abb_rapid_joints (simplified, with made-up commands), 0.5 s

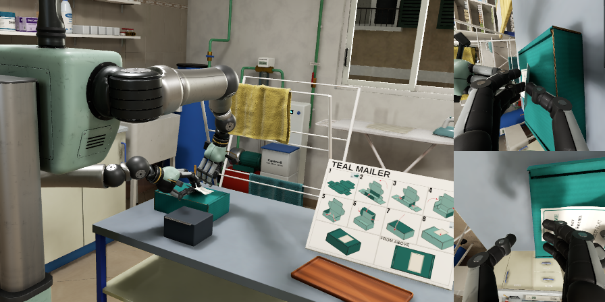R joints 95 7 -128 50 -46 32 -32, 712 -73 118, 8 26 -96, -100 5 -7, 45, tips 0 -32 145, 23 30 147, 0 30 146, -23 31 147. L joints 17 17 -59 104 21 -45 22, 584 -69 107, 80 -38 -46, -42 17 -89, 0, tips 0 2 143, 23 -22 146, 0 -11 145, -23 -23 146. Torso joints 838. Base. Camera -708 -869 639, 86 44 -25, 47 -88 5
T_ROB_R: MoveAbsJ [94.6,7.4,-127.5,50.2,-45.6,32.2,-31.6], v10, fine, tool0;
T_ROB_R: g_MoveTo 44.6;
T_ROB_R: Set_thumb [0.0,-32.0,145.0];
T_ROB_R: Set_index [23.0,30.0,146.6];
T_ROB_R: Set_middle [0.0,30.3,146.4];
T_ROB_R: Set_ring [-23.0,30.8,146.6];
T_ROB_L: MoveAbsJ [17.4,16.7,-59.0,103.7,21.4,-45.3,22.3], v10, fine, tool0;
T_ROB_L: g_MoveTo 0.0;
T_ROB_L: Set_thumb [0.0,1.6,142.6];
T_ROB_L: Set_index [23.0,-22.5,146.3];
T_ROB_L: Set_middle [0.0,-11.1,145.0];
T_ROB_L: Set_ring [-23.0,-22.5,146.5];
Set_torso [838.1];
Set_base [0.0,0.0,0.0];

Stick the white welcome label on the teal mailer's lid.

T_ROB_R: MoveAbsJ [93.0,7.0,-127.8,48.9,-44.7,31.8,-32.0], v40, fine, tool0;
T_ROB_R: g_MoveTo 44.9;
T_ROB_R: Set_thumb [0.0,-31.4,144.9];
T_ROB_R: Set_index [23.0,29.6,146.6];
T_ROB_R: Set_middle [0.0,31.0,146.6];
T_ROB_R: Set_ring [-23.0,30.7,146.9];
T_ROB_L: MoveAbsJ [17.3,18.0,-57.3,104.3,16.8,-44.6,24.5], v20, fine, tool0;
T_ROB_L: Set_thumb [0.0,-8.0,136.6];
T_ROB_L: Set_index [23.0,-21.5,145.9];
T_ROB_L: Set_middle [0.0,2.8,139.0];
T_ROB_L: Set_ring [-23.0,-21.5,145.9];
Set_base [-0.1,0.2,0.0];
